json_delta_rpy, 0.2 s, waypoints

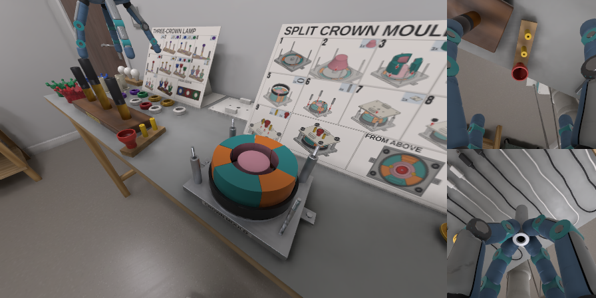R 227 -541 209, -1 -1 -100, -93 36 0, 9, tips 0 -11 122, 11 0 122, 0 11 122, -12 0 122. L 504 313 219, 0 -1 -100, 74 -67 0, 126, tips 0 73 123, 73 0 123, 0 -72 124, -73 0 123. Base. Head 11 38. Camera 161 17 250, 77 16 -62, 20 -98 0

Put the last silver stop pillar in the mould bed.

{"right": {"position": {"x": 35.2, "y": 93.4, "z": -4.8}, "rotation": {"roll": 0.6, "pitch": 0.0, "yaw": -3.3}, "grip": 0.00, "thumb": {"thumb_x": 0.0, "thumb_y": 19.8, "thumb_z": -13.2}, "index": {"index_x": -26.9, "index_y": 0.0, "index_z": -19.9}, "middle": {"middle_x": 0.0, "middle_y": -28.9, "middle_z": -22.0}, "ring": {"ring_x": 27.4, "ring_y": 0.0, "ring_z": -20.4}}, "left": {"position": {"x": -0.1, "y": 0.6, "z": 0.6}, "grip": 0.99, "thumb": {"thumb_x": 0.0, "thumb_y": -0.1, "thumb_z": 0.0}, "index": {"index_x": -0.6, "index_y": 0.0, "index_z": 0.3}, "middle": {"middle_x": 0.0, "middle_y": -0.9, "middle_z": -0.3}, "ring": {"ring_x": 0.0, "ring_y": 0.0, "ring_z": 0.2}}, "base": {"forward": 0.8, "left": 0.0, "turn_left": 0.0}, "head": {"pan": -0.4, "tilt": -0.1}}
